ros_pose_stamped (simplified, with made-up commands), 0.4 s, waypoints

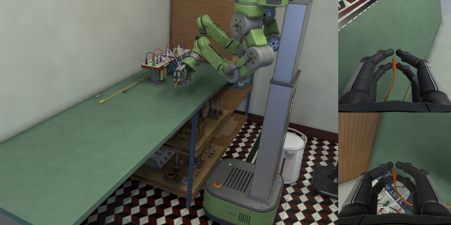R 476 -286 188, 18 -54 -82, -47 69 -55, 3, tips 18 -10 146, 18 10 146, -18 11 147, -18 -11 147. L 410 208 127, 21 67 -71, 58 50 64, 3, tips 18 9 147, 18 -10 147, -18 -12 147, -18 11 147. Base. Camera -301 1691 742, 41 -80 -44, -88 -47 3
right_pose: {position: {x: 0.4760, y: -0.2858, z: 0.1878}, orientation: {x: -0.257, y: 0.920, z: -0.296, w: 0.013}}
right_gripper: {position: 0.0032}
right_thumb: {thumb_x: 0.0184, thumb_y: -0.0095, thumb_z: 0.1465}
right_index: {index_x: 0.0184, index_y: 0.0096, index_z: 0.1464}
right_middle: {middle_x: -0.0184, middle_y: 0.0109, middle_z: 0.1469}
right_ring: {ring_x: -0.0184, ring_y: -0.0109, ring_z: 0.1468}
left_pose: {position: {x: 0.4101, y: 0.2085, z: 0.1269}, orientation: {x: -0.329, y: -0.865, z: -0.379, w: 0.021}}
left_gripper: {position: 0.0029}
left_thumb: {thumb_x: 0.0183, thumb_y: 0.0094, thumb_z: 0.1469}
left_index: {index_x: 0.0184, index_y: -0.0095, index_z: 0.1470}
left_middle: {middle_x: -0.0184, middle_y: -0.0118, middle_z: 0.1473}
left_ring: {ring_x: -0.0184, ring_y: 0.0109, ring_z: 0.1470}
base: {forward: 0.0000, left: 0.0000, turn_left: 0.000}

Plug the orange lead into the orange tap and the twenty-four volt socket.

right_pose: {position: {x: 0.5084, y: -0.2870, z: 0.2113}, orientation: {x: -0.214, y: 0.931, z: -0.286, w: 0.074}}
right_gripper: {position: 0.0034}
right_thumb: {thumb_x: 0.0184, thumb_y: -0.0099, thumb_z: 0.1465}
right_index: {index_x: 0.0184, index_y: 0.0098, index_z: 0.1464}
right_middle: {middle_x: -0.0184, middle_y: -0.0141, middle_z: 0.1339}
right_ring: {ring_x: -0.0184, ring_y: 0.0141, ring_z: 0.1348}
left_pose: {position: {x: 0.4292, y: 0.1916, z: 0.1475}, orientation: {x: -0.237, y: -0.903, z: -0.345, w: -0.096}}
left_gripper: {position: 0.0028}
left_index: {index_x: 0.0184, index_y: -0.0097, index_z: 0.1469}
left_middle: {middle_x: -0.0184, middle_y: 0.0054, middle_z: 0.1403}
left_ring: {ring_x: -0.0184, ring_y: -0.0041, ring_z: 0.1400}
base: {forward: 0.0000, left: 0.0001, turn_left: 0.000}
